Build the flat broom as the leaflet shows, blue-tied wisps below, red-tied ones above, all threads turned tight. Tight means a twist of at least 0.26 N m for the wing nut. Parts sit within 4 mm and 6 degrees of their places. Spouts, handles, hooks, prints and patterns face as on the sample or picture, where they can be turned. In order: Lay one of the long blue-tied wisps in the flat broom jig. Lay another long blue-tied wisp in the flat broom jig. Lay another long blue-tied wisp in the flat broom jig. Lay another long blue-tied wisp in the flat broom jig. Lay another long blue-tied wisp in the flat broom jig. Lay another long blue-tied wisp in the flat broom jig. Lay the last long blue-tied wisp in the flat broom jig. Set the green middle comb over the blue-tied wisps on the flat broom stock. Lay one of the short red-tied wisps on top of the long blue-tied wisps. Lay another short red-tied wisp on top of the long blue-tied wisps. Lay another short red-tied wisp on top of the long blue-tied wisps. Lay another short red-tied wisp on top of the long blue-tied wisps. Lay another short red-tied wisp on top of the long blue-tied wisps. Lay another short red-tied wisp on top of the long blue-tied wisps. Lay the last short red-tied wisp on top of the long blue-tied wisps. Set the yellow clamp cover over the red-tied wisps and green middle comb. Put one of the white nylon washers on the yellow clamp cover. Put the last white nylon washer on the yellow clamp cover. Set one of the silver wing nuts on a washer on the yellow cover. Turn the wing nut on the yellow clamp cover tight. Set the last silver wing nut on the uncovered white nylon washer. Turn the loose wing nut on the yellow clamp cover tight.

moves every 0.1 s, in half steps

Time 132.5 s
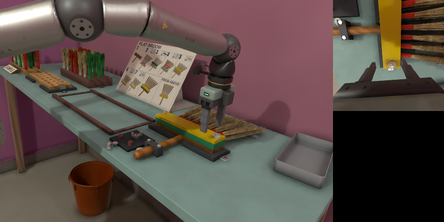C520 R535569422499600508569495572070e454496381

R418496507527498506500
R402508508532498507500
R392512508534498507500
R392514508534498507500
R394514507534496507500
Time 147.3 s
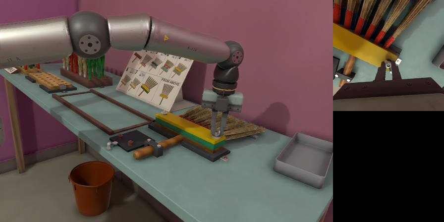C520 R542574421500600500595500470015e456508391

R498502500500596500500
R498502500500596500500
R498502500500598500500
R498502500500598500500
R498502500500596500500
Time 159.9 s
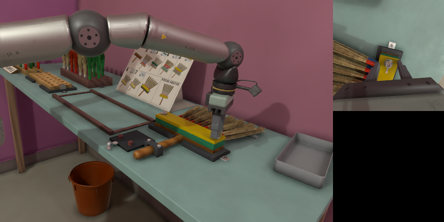C520 R542575421500600500464500407048e455507394

R500500500500398500500
R500502500500398500500
R500502500500400500500
R500500500498398500500
R500500500498398500500
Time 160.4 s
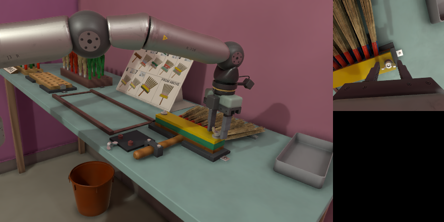C520 R542575421500600500558500418048e456508393

R498500500500398500500
R500500500500398500500
R500498500500400500500
R500502500500400500500e506506487
R500500498500406500500
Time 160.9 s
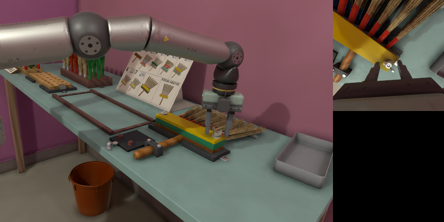C520 R541575421500600500600500502048e457508391

R500500500500442500500
R500498502500480500500
hold
R500500500500502500460
R500500500500502500460
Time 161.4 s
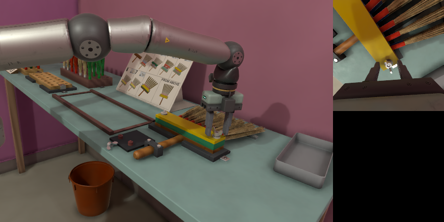C520 R541575421500600500596500528045e457509390

R502500500500500500460
R500500500500500500485
R500500500500508500500
R500500500500544500500
R500500500500582500500
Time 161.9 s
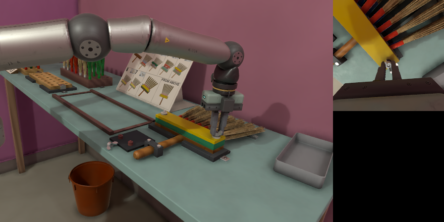C520 R542575421500600500599500514015e457509390

R500500500500598500500
R500500500500600500500
R500500500500602500500
R500500500500602500500
R498500500500602500500
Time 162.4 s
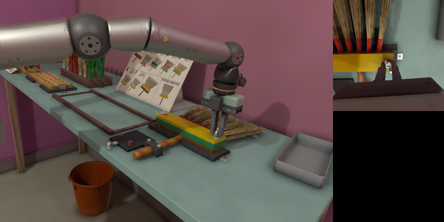C520 R542575421500600500567500426015e456509392

R498500500500602500500
R498500500500600500500
R498500500500602500500
R498500500500602500500
R498500500500600500500
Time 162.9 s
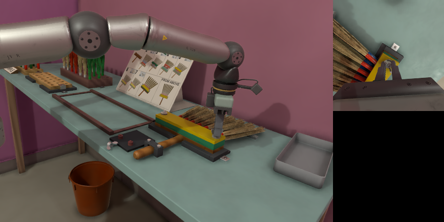C520 R542575421500600500476500403015e456508394

R498500500500602500500
R498500500500602500500
R498500502500602500500
R498500502500594500500
R498500502500558500500
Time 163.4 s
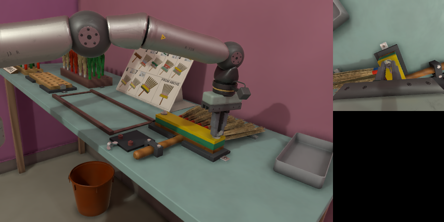C520 R542575421500600500407500464015e455508395

hold
hold
hold
R500500502500500500533
hold
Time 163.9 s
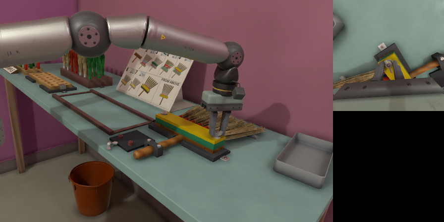C520 R542575421500600500404500473039e455508396

hold
R500502498
R500500498500476500500
R500500498500434500500
R500500500500406500500
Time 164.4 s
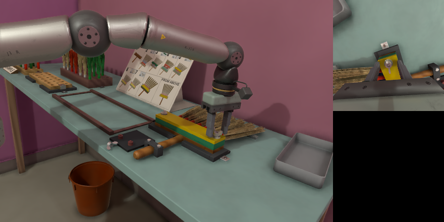C520 R542575421500600500418500442048e455507395

R500500500500400500500
R500500500500400500500
R500500500500398500500
R500500500500398500500
R500500500500398500500
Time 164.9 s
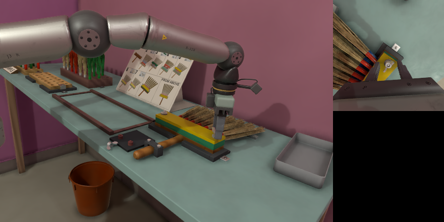C520 R542575421500600500502500400048e456507393

R500500500500398500500
R500500500498398500500
R500500500498398500500
R500502500500400500500
R500500500500400500500
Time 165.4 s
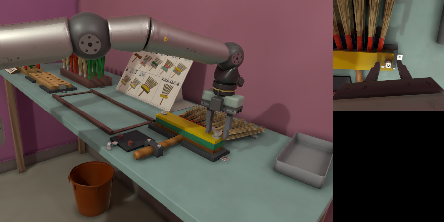C520 R542575421500600500584500446048e456508392

R500498500500398500500
R500500500500398500500
R500500500500398500500
R500500500500422500500
R500500500500464500500
